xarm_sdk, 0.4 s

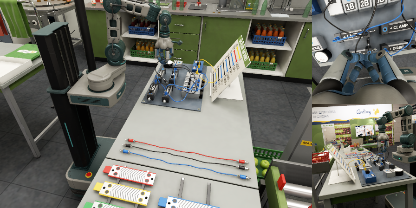R 408 202 1003, -1 1 -100, -87 -50 0, 2, tips 0 -11 156, 11 0 155, 0 10 155, -10 0 156. Base. Camera 572 -1043 1584, -14 80 -59, 99 17 -1
arm.set_servo_cartesian([408.2, 202.2, 1003.0, 179.8, 0.6, -60.0])
arm.set_gripper_position(11)
arm.move_thumb(0.0, -10.7, 155.6)
arm.move_index(10.7, 0.0, 154.6)
arm.move_middle(0.0, 10.4, 155.2)
arm.move_ring(-10.3, 0.0, 155.6)
base.move(0.0, 0.0, 0.0)

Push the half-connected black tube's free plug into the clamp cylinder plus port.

arm.set_servo_cartesian([408.3, 202.2, 1003.0, 179.8, 0.6, -60.0])
arm.set_gripper_position(176)
arm.move_thumb(0.0, -25.9, 157.6)
arm.move_index(26.7, 0.0, 157.8)
arm.move_middle(0.0, 26.4, 157.2)
arm.move_ring(-26.3, 0.0, 157.5)
